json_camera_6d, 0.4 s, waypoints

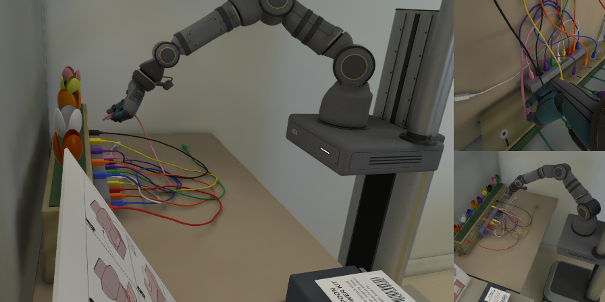R -301 -92 1067, -80 34 50, -3 81 -59, 0, tips -2 34 101, 14 43 103, 5 38 53. Base. Camera 413, 10 -94 -33
{"arm": {"position": [-0.301, -0.092, 1.067], "rotation": [0.604, 0.483, 0.634, -0.028, 0.808, -0.589], "gripper": 0.000, "thumb": [-0.002, 0.034, 0.101], "index": [0.014, 0.043, 0.103], "middle": [0.005, 0.038, 0.053]}, "base": [0.000, 0.000, 0.000]}

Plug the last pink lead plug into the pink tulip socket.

{"arm": {"position": [-0.329, -0.073, 1.060], "rotation": [0.508, 0.317, 0.801, 0.190, 0.866, -0.463], "gripper": 0.000, "thumb": [0.014, 0.049, 0.097], "index": [0.017, 0.030, 0.098], "middle": [0.005, 0.038, 0.053]}, "base": [0.000, 0.000, 0.000]}
